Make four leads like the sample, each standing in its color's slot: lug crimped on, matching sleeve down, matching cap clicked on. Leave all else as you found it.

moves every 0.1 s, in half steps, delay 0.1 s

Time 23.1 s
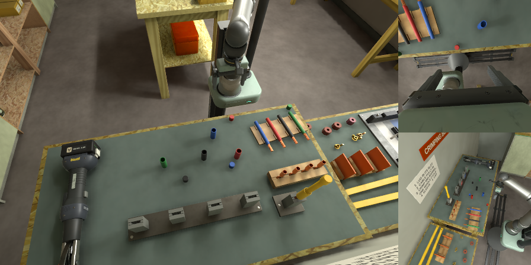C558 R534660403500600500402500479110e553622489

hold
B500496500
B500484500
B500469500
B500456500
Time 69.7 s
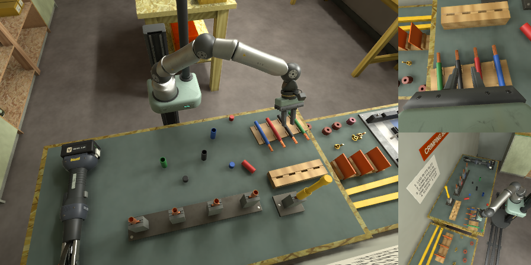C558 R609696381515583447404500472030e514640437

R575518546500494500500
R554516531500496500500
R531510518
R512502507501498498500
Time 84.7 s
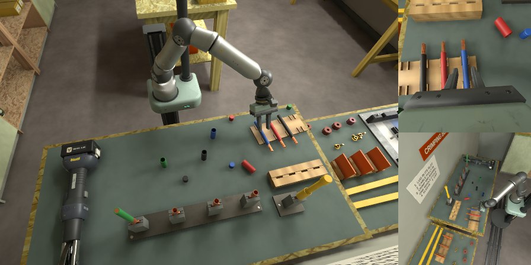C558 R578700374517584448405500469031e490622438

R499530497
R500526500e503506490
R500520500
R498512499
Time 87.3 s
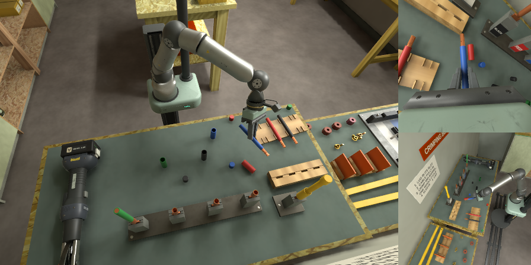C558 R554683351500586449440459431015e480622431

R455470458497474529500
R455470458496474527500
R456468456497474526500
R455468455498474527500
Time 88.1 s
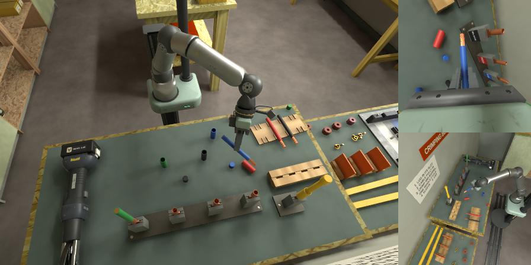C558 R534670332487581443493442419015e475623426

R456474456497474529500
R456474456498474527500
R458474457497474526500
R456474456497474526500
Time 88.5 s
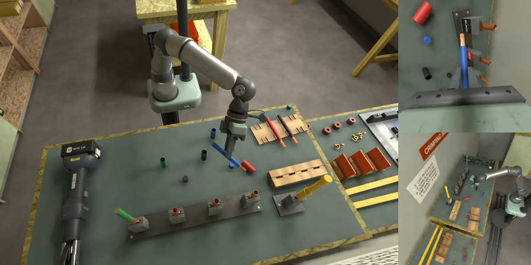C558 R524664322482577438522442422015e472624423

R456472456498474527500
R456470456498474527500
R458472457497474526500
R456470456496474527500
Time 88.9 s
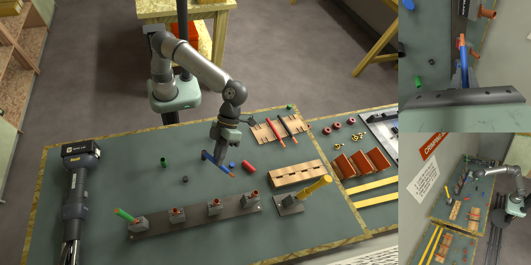C558 R515658312480572433549448430015e469624421

R459468455497474529500
R459468455498474527500
R459468455497474526500
R458468457497474526500
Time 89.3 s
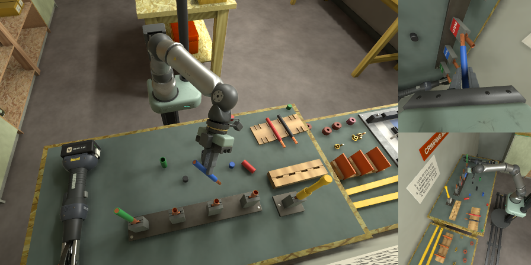C558 R506652303479567429569458441015e466626417

R459468455497474526500
R457470454498474527500
R458474457498474527500
R458480457496474527500
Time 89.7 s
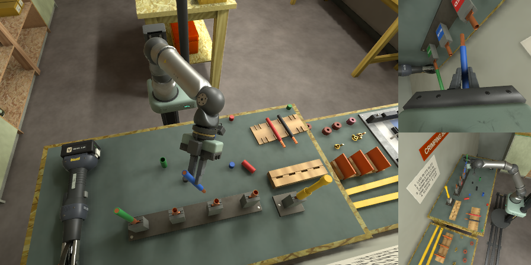C558 R496645291481561423588476460015e463628413

R458484457496474527500
R458488457498474527500
R460492461498476524500
R468498472499482518500
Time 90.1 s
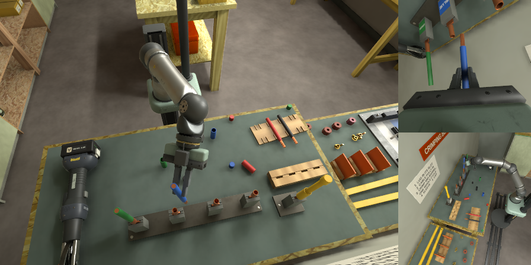C558 R486642282485556418597494478015e458631410

R479500481500488512500
R490500489499494506500
hold
hold
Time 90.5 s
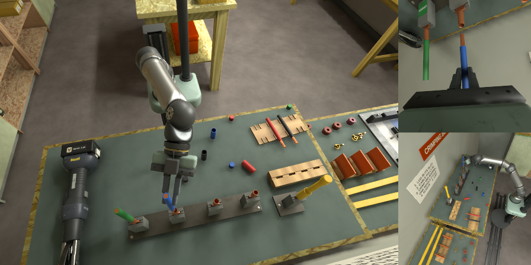C558 R484642279487555417599500484015e456632408

R500500500500498500500
hold
R499498502500500500500
R500498500
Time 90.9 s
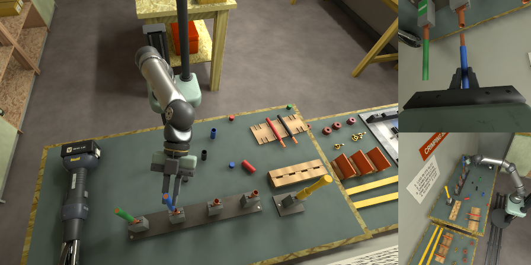C558 R484642279487555417599500485015e456632409

hold
hold
R503502506
R506506510499500502500
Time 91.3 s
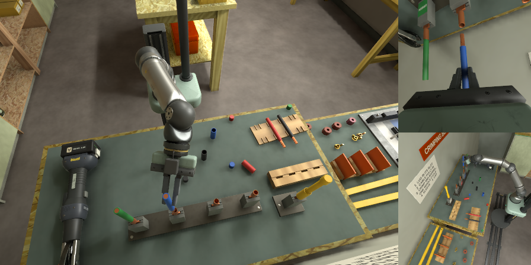C558 R484642279487555417599500485015e456631409

R504510509
R501514503
R498518499
R500520500
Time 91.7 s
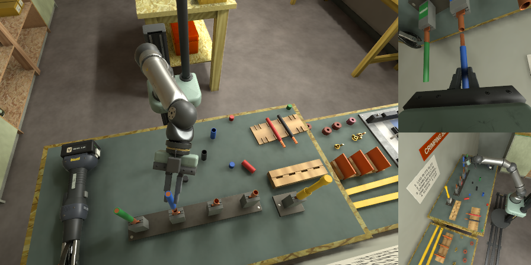C558 R484646281487554417599501485015e455630410

R502520501e493502500
R500518500e491502499
R500512500
hold
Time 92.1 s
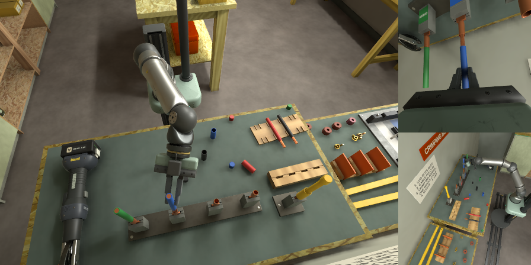C558 R484649280487554417599501485015e454630411

hold
hold
R500512500
R500526500
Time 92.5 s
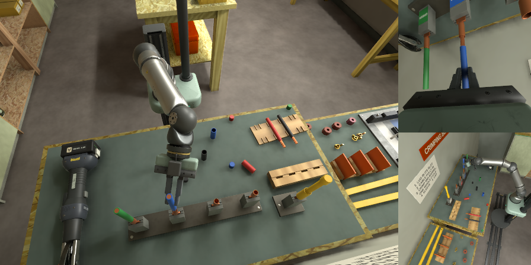C558 R485651281487554417599501485015e454630411

R498528499
R499526502
R499518502
R500510500
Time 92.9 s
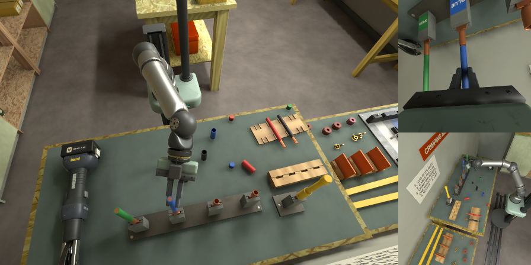C558 R484656281487554417599501485015e454629411

hold
R500504500
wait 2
R500504500500500500516
hold
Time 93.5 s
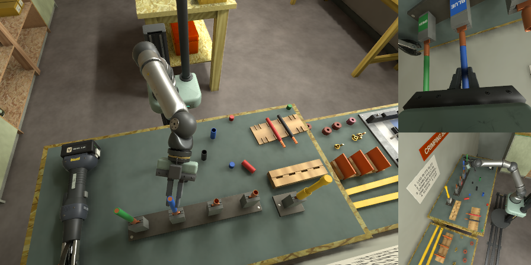C558 R484656281487554417599501485027e454629412

hold
hold
R503494511
R506480529
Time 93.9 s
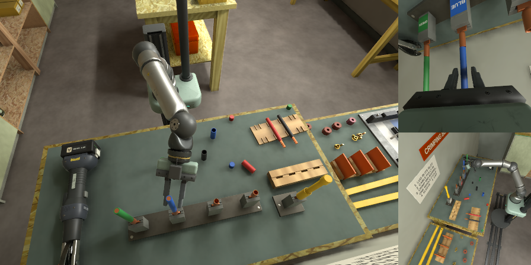C558 R484656282487554417599501485031e454628412

R512470551502504497500
R522470569502508492500
R536482570501514487500
R542500559500520479500
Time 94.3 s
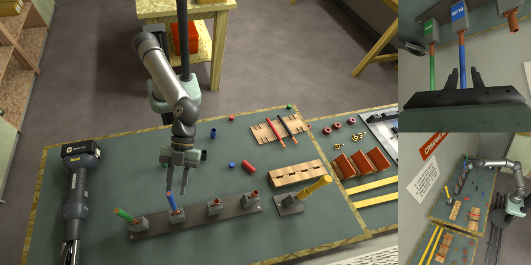C558 R489650295485555418598495479031e455621423

R545518542502524476500
R544526535503526474500
R545528533503526474500
R545528533502526473500
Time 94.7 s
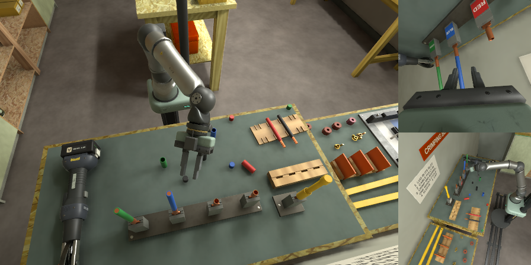C558 R498655303482559422590479463031e460620425

R545528533502526473500
R546526536503524474500
R548524537503524474500
R547522539502526473500
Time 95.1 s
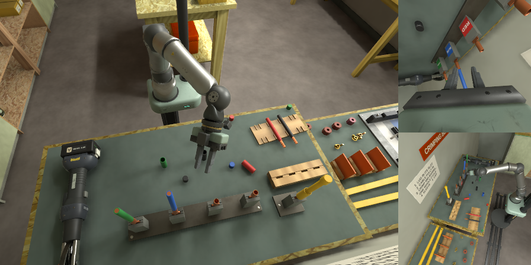C558 R510661312479565427573461444031e465621426

R546522541502526473500
R547522542502526476500
R547522542503524474500
R547522542502524473500e513504498
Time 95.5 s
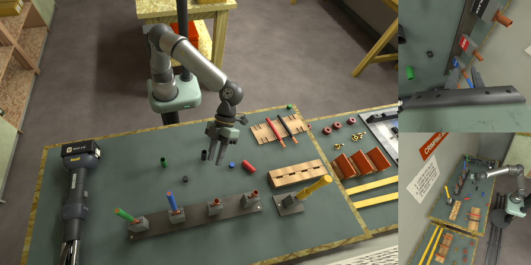C558 R520666322479571433551449431031e470621427

R547520542502526473500
R548522540503526474500
R550524541503524474500
R547524539501524475500
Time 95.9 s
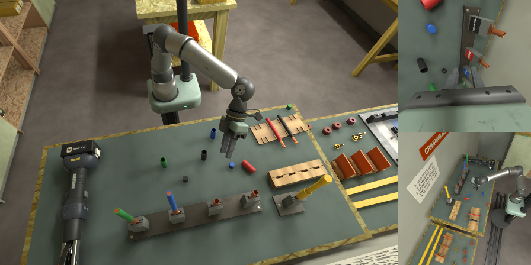C558 R530670330481575437528443423031e473622427

R548524537502526473500
R550524538503526474500
R550524538503524474500
R548524537502524473500
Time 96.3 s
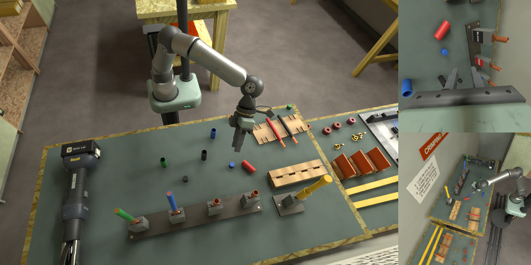C558 R541676339484580442501441419031e478623427

R548524537502526473500
R548524537503526474500
R550524538503524474500
R548522537501524475500
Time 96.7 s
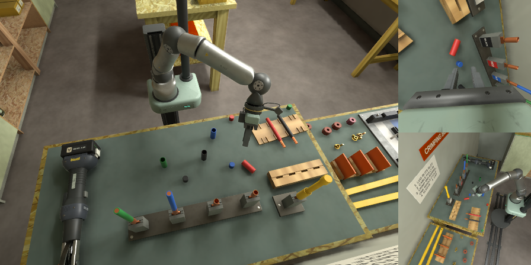C558 R553682348491584446470446421031e482624428

R550522538501526475500
R551522536502526473500
R551522536502524473500
R550520538502524473500
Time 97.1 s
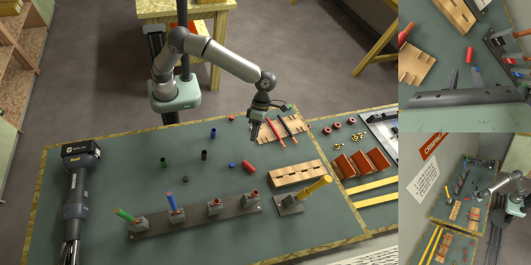C558 R562686355496585448448454428031e486625430

R550520538503524474500
R550522538503526474500
R551522536502526473500
R550522538502524473500
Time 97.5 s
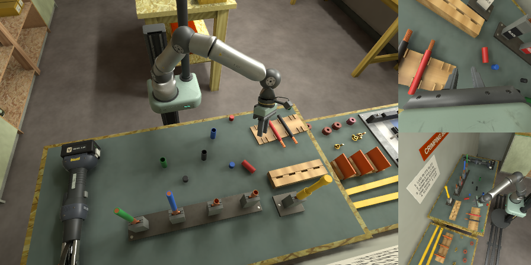C558 R575691365505586449424470442031e491626432

R548522537502524473500e516506505
R548522537502526473500e519506504
R549522535502524476500
R549522535502522476500
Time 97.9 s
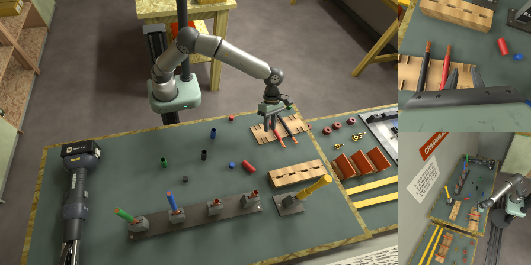C558 R586696374512585449410488457031e495628433

R539520528501520478500
R527514521500514484500
R515510514501508491500
R506506506
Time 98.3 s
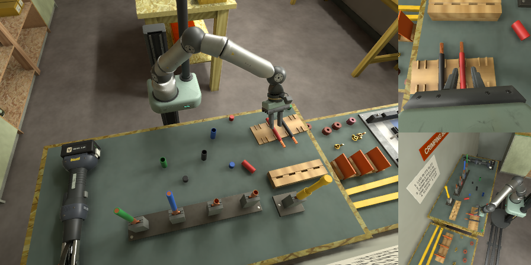C558 R593700379517584448405499468031e499629435

R502502501500502500500
hold
hold
hold
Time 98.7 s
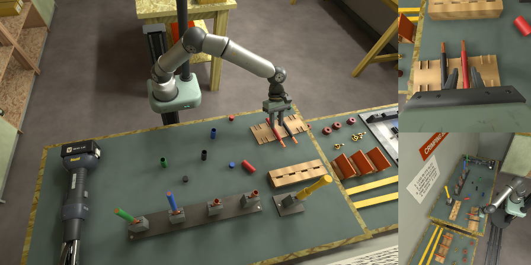C558 R593700379516584448405499469031e499629435

hold
R498514499
R498526499501500498500
R500530500
R500526500
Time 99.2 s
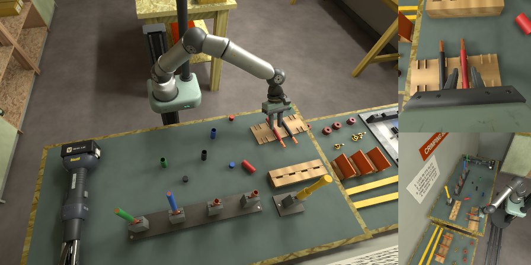C558 R593704379517584448405500469031e500630435

R500520500
R500512500
hold
R500502500
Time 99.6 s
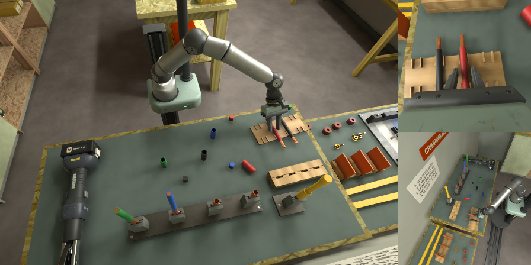C558 R593708379517584448405500469031e501630434

R500500500500500500469
hold
hold
hold
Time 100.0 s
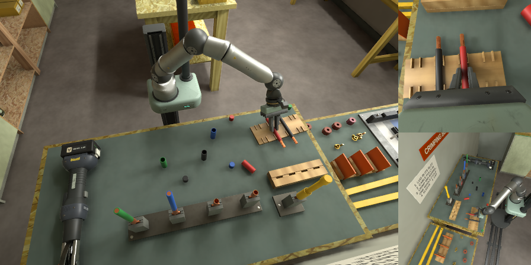C558 R593708379517584448405500469015e501630434

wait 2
R499474497
R496446495499496502500
R486432487498490511500
R476436474499484518500
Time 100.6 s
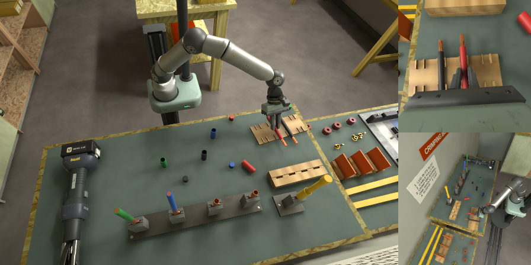C558 R591698377516584448406497466015e498628435

R470452464499478522500
R465468461497476526500
R463478460498474527500
R464480458498474527500
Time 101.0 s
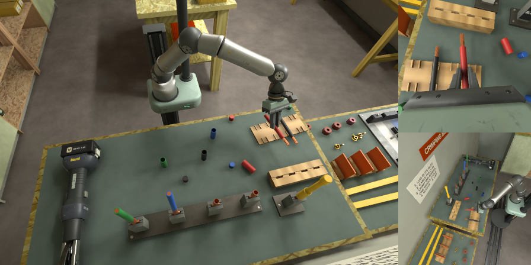C558 R585690370510586449415481452015e495628432

R462480457497474526500
R464478458496474527500
R462474457497474529500
R464474458498474527500
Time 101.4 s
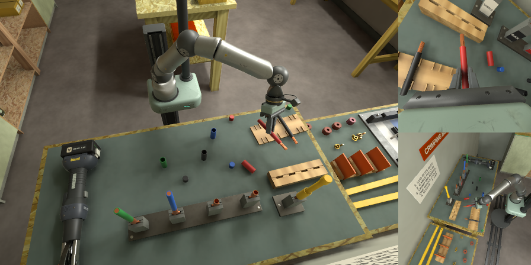C558 R577686360502586449432464436015e493629428

R462472457498474527500
R463468460498474527500
R462468457497474526500
R464468458496474527500
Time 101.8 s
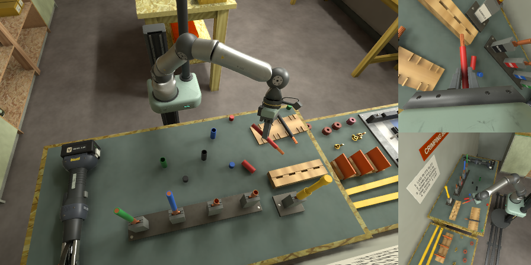C558 R568679351495585448455451425015e492630425

R464468458497474529500
R462470457498474527500
R462472457498474527500
R464472458497474526500
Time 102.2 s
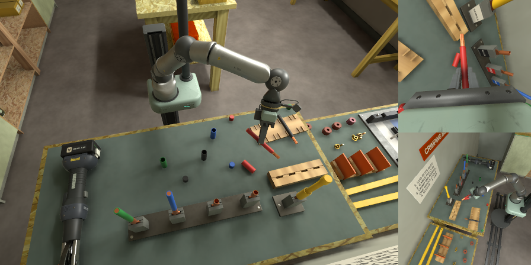C558 R559671340488582444486443419015e491631422

R465474457497474526500e490506482
R462474457497474529500
R463474455497474529500
R466474459497474526500
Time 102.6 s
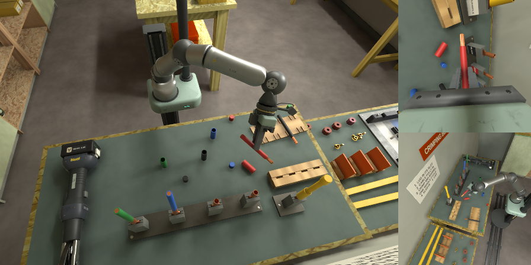C558 R551666330483578440515441420015e489633419

R464474458497474526500
R465472457497474526500
R467472458498474527500
R465472457498474527500
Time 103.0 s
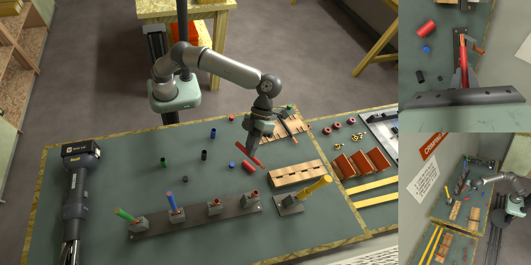C558 R544660322481573435539445426015e487634417

R465470457497474526500
R467470458496474527500
R465466457496474527500
R467468458498474527500
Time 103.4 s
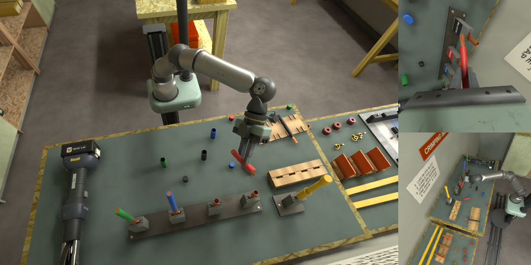C558 R537654312479568429564454438015e485634414

R465468457498474527500
R467470458497474526500
R467470458497474526500
R467472458498474527500
